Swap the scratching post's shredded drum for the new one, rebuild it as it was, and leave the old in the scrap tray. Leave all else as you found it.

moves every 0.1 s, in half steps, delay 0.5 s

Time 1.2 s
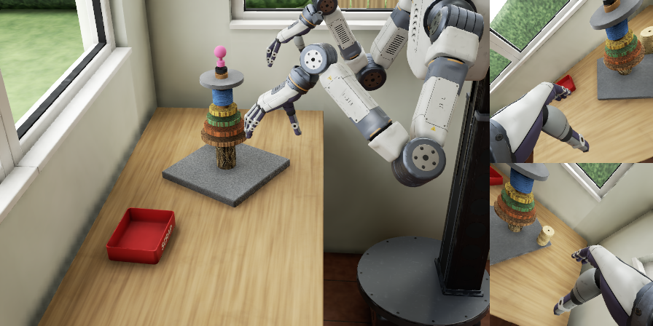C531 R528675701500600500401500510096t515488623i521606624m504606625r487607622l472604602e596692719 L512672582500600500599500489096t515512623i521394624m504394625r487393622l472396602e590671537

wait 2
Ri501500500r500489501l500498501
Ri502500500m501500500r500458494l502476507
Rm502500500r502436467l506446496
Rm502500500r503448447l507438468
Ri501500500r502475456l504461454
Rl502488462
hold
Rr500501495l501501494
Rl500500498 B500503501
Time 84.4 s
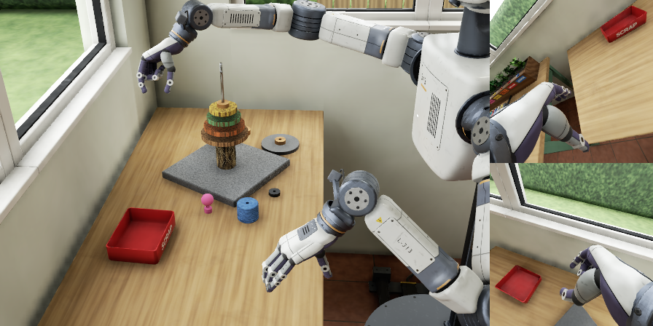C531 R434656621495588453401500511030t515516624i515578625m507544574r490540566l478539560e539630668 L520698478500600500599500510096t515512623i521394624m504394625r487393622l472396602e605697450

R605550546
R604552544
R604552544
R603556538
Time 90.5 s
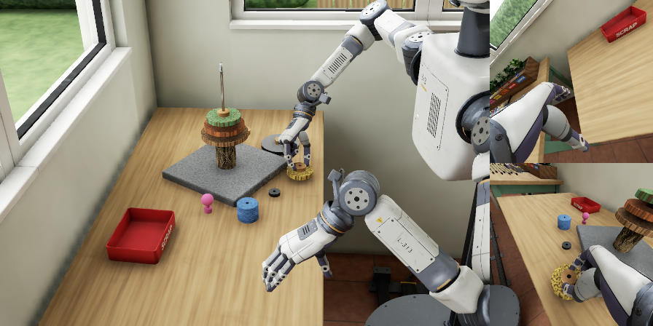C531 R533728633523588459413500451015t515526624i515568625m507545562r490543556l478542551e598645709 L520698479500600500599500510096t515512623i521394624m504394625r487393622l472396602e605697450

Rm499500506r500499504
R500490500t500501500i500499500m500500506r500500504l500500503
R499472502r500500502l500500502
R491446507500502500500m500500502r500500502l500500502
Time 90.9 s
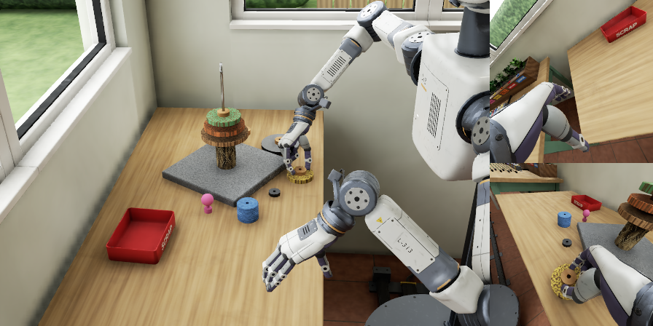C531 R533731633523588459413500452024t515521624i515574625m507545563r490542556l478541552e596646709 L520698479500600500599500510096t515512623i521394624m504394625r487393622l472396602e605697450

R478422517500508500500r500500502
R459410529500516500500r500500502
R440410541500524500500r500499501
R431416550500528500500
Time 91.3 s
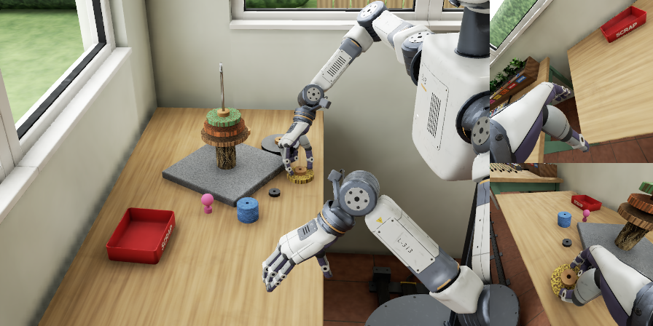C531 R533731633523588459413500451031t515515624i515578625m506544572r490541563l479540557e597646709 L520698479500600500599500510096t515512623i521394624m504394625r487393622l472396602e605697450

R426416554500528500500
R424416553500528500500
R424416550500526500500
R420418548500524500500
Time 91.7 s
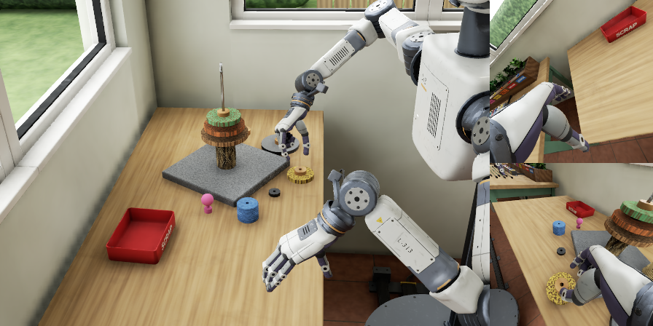C531 R529718636520588458410500456030t515516624i515578625m506544574r490541565l479539559e603643710 L520698478500600500599500510096t515512623i521394624m504394625r487393622l472396602e605697450

R418422544500524500500
R410428537500528500500
R402434528500534500500
R404454505500534500500
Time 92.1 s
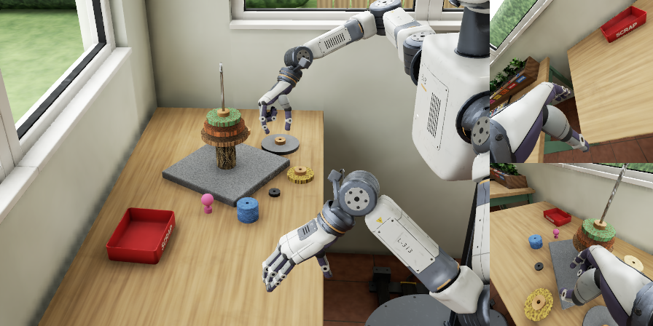C531 R516703645513588455404500471030t515516624i515578625m506544574r490540566l479539559e604642710 L520698479500600500599500510096t515512623i521394624m504394625r487393622l472396602e605697450

R411478477502532501500e424496483
R431504452502524501500e431494480 Le503496499
R457524435
R483532443
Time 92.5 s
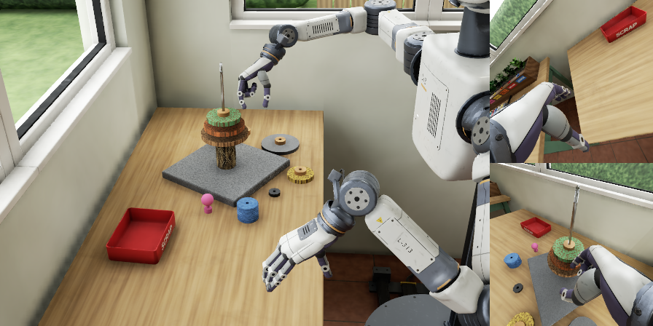C531 R498686654505588453400500491030t515516624i515578625m506544574r490540566l479539559e597642709 L520698479500600500599500510096t515512623i521394624m504394625r487393622l472396602e605697450

R495532465
R500526484t500512500i500488500
R500516496
R499506497500502500500t500508500i500492500
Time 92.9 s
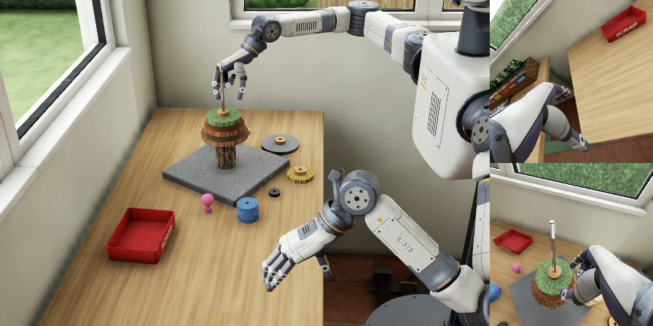C531 R482679653496588453400500510030t515516624i515578625m506544574r490540566l479539559e583642705 L520698479500600500599500510096t515512623i521394624m504394625r487393622l472396602e605697450

Rt500505499i501494499
Rt501514496i502485496m500500497r500500498l500500498
Rt502523493i504477492r500500497
Rt503524493i504476492m500500497l501500497
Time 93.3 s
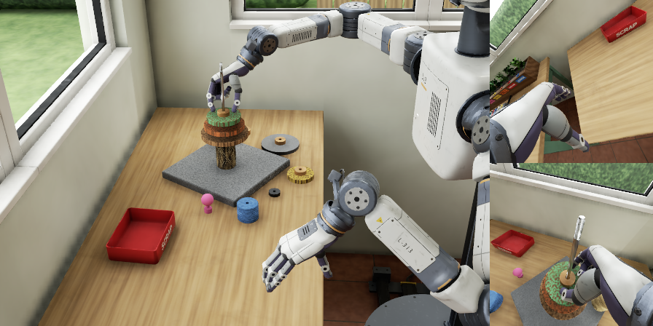C531 R478686644494588454401500513027t515517624i515576625m506544574r490540566l479539559e578643703 L520698479500600500599500510096t515512623i521394624m504394625r487393622l472396602e605697450

R500498500t502525492i504475491m500500497r500500497
R500488500m500500497r500500497l501501498
R500474500t503525492m500500497l500500498
R500450500m500500497r500500497l500500498
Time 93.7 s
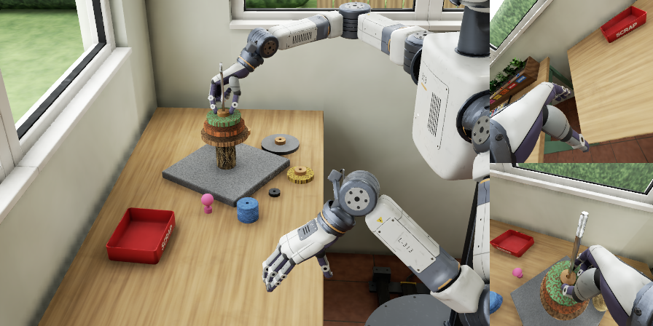C531 R478686643494588454401500514017t515524624i515569625m506544573r490540565l479539559e578643703 L520698478500600500599500510096t515512623i521394624m504394625r487393622l472396602e605697450

R500428500
R500410500m500500497r500501497l500501498
R500398500
R500392500
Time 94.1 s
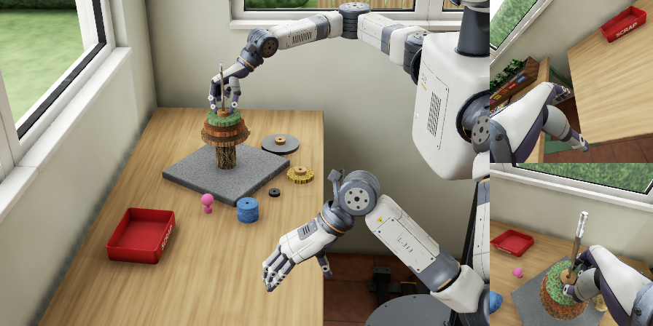C531 R478686643494588454401500514015t515525624i516568625m506544569r491540562l479540556e578643703 L520698479500600500599500510096t515512623i521394624m504394625r487393622l472396602e605697450

R500392500m500501498r499501499l500501498e485470491
R501396498
R500402500
R500420500r500501499
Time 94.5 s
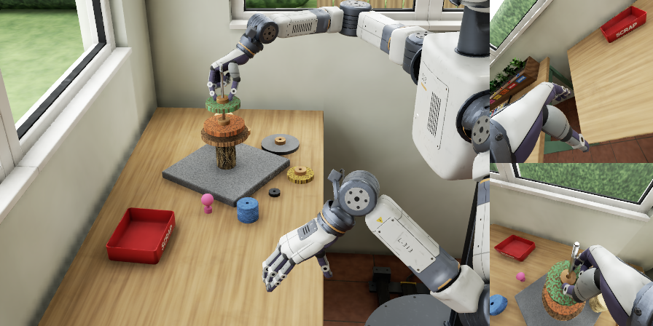C531 R478673643493588454401500514015t515526624i515568625m506544566r491540559l479540553e578641703 L520698479500600500599500510096t515512623i521394624m504394625r487393622l472396602e605697450

R500442500
R500468500
hold
hold
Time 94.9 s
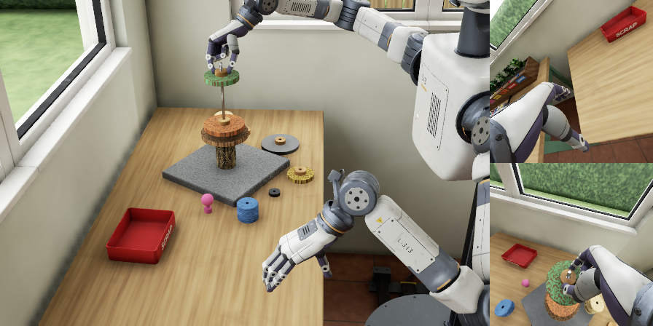C531 R478653644493588454401500514016t515526624i515568625m506545563r490541557l478541551e575636702 L520698479500600500599500510096t515512623i521394624m504394625r487393622l472396602e605697450

hold
R496494514
R492488533500504500500
R487492560500508500500
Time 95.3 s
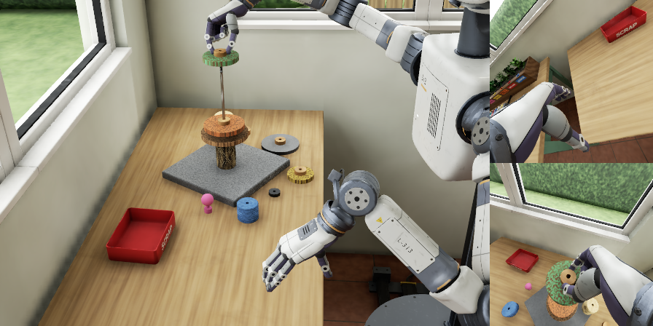C531 R478640643494588454401500514016t515526624i515568625m506545563r490542556l478542551e572632700 L520698479500600500599500510096t515512623i521394624m504394625r487393622l472396602e605697450

R483504583500512500500
R481526598500516500500
R479544602500518500500
R480562595500516500500e527516514
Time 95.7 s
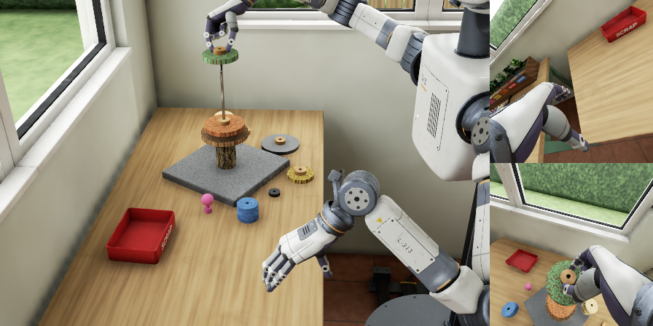C531 R478639645494588454401500514016t515526624i515568625m506545563r490542556l478542551e572632700 L520698478500600500599500510096t515512623i521394624m504394625r487393622l472396602e605697450

R483574587500516500500t504525492r500501500e525516513
R484584577500514500500e526516511
R486592571500514500500
R488598563502514501500
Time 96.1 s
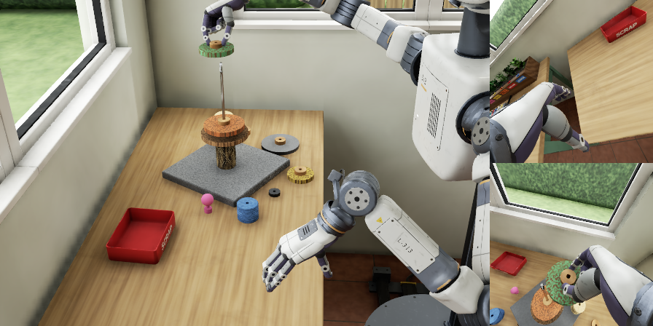C531 R474640658490588454402500521016t515526624i515568625m506545563r490542556l478542551e574634701 L520698478500600500599500510096t515512623i521394624m504394625r487393622l472396602e605697450

R489600557502514501500
R490602555500514500500
R489602554500514500500
R489602554500512500500
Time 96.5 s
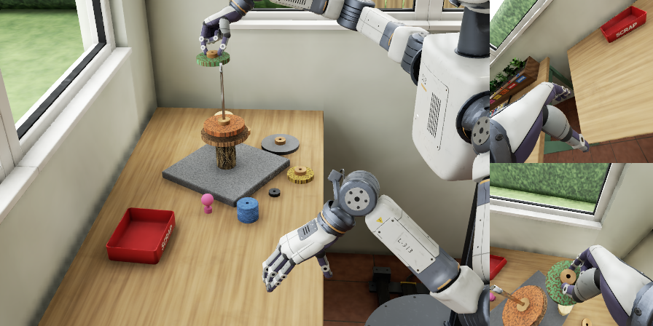C531 R470656677485588455405501532016t516525624i515568625m506545563r490543556l478542551e579637703 L520698479500600500599500510096t515512623i521394624m504394625r487393622l472396602e605697450

R489604554502514501500
R489604554502514501500
R489604554500514500500
R489604554500514500500e474518489
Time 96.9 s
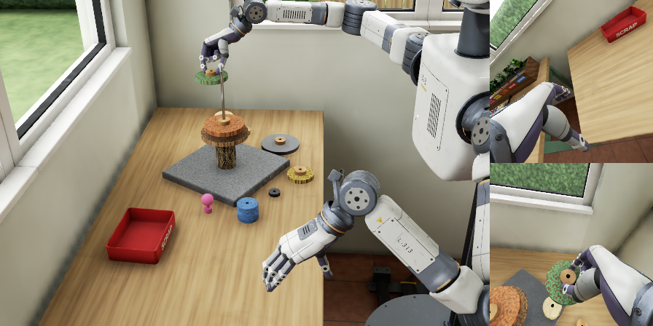C531 R468673688482588457408500540016t516525624i515568625m506545563r490543556l478542551e582641705 L520698479500600500599500510096t515512623i521394624m504394625r487393622l472396602e605697450

R489604549500514500500
R490604543502512501500
R494606534502510501500
R496592523
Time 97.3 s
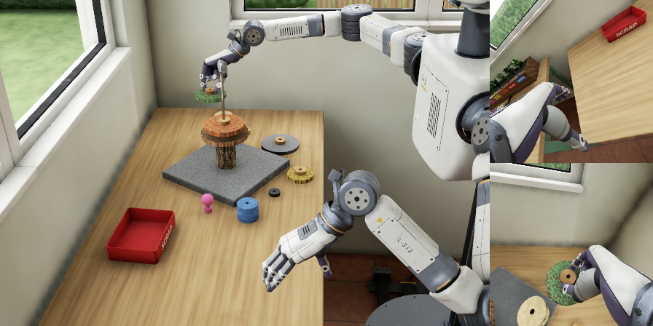C531 R465693698478588459412500547016t516525624i515568625m506545563r490543556l478542551e580645704 L520698479500600500599500510096t515512623i521394624m504394625r487393622l472396602e605697450

R497576512t502519495i503481495
R500552504t501506499i501494499
R502534501t500499500i500501500
R500516500t500497500i500503500
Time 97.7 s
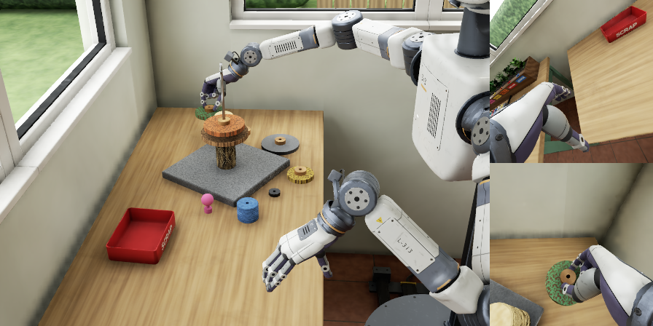C531 R463714708475588461416500555016t516525624i515568625m506545563r490543556l478542551e575650702 L520698479500600500599500510096t515512623i521394624m504394625r487393622l472396602e605697450

R500506500t500495500i500505500
Rt500491500i500509500m500499505r500499502l500499504
Rt499493500i499507500m500499506r500498506l500499503
Rt499494500m500500507r500499504l501498506
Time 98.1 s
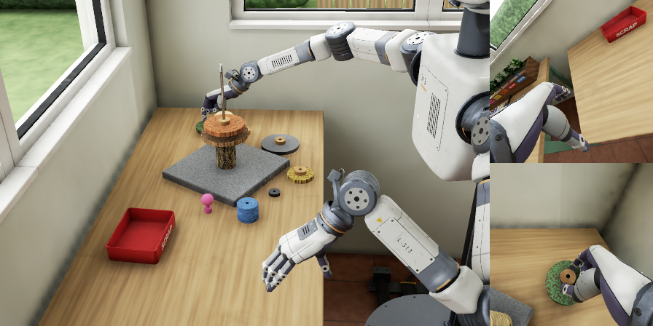C531 R463730711473588462418500557017t516525624i516569626m506545563r490543556l478542551e570657698 L520698479500600500599500510096t515512623i521394624m504394625r487393622l472396602e605697450

Rt499498500i500501500m500500506l500500503
R500490500t499500500m500500505r500498503l500500503
R500474500r500498504l500500502
R500446496500498500500t500501500m500500502
